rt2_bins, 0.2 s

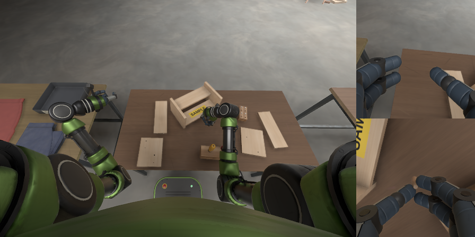R 499 -185 161, 8 1 -100, -54 -84 -5, 0, tips 0 -8 146, 12 9 147, -12 5 145. L 552 370 379, 86 0 -51, 0 -100 0, 35, tips 0 27 146, 12 -26 147, -12 -26 147. Base. Head 0 60. Camera 99 1 909, 50 0 -87, 0 -100 0

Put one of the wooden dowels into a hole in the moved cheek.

0 121 164 125 130 127 153 255 128 128 128 128 128 128 128 128 128 128 128 128 128 128 128 183 128 128 128 128 128 128 128 128 128 128 128 128 128 128
